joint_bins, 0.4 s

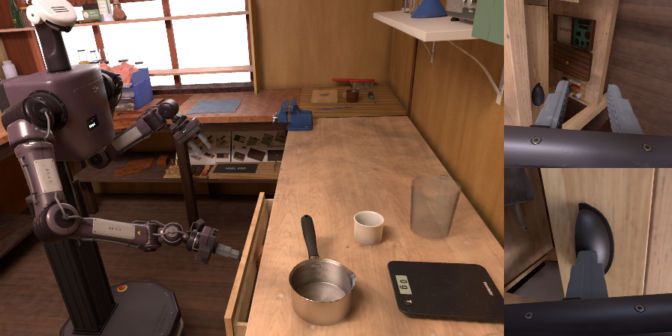R joints 22 33 -72 77 42 -25 -39, 596 -182 771, 94 -2 -34, 34 0 94, 0. L joints -20 -5 3 143 -4 -87 -92, 419 230 971, 58 0 -82, -82 1 -58, 40. Torso joints 753. Base. Camera 825 -1131 1514, -14 90 -42, 99 12 -7

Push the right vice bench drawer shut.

140 116 134 102 113 138 136 0 128 128 128 128 128 128 128 93 128 128 128 128
